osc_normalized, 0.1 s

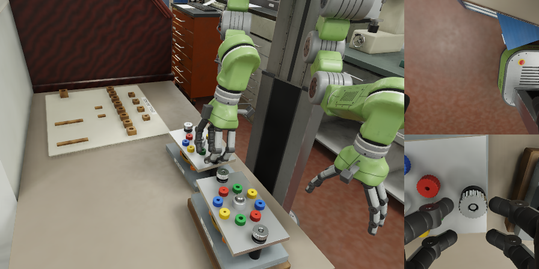R 507 174 98, 18 -5 -98, 24 97 0, 33, tips 19 -25 147, 18 25 147, -18 22 146, -18 -23 146. L 358 467 73, 0 0 -100, 0 -100 0, 126, tips 18 74 147, 18 -74 147, -18 -74 147, -18 74 147. Base. Camera 914 590 520, -57 -63 -53, -77 64 7

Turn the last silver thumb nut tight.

[-0.004, 0.024, -0.005, 0.003, -0.005, 0.356, 0.48, 0.000, 0.000, 0.000, 0.000, 0.000, 0.000, 0.000, 0.006, 0.001, 0.000, 0.000, 0.000, 0.000, 0.000, 0.000, 0.000, 0.000, 0.000, -1.00, 0.000, 0.000, 0.000, 0.000, 0.000, 0.000, 0.000, 0.000, 0.000, 0.000, 0.000, 0.000, 0.000, 0.000, 0.000]
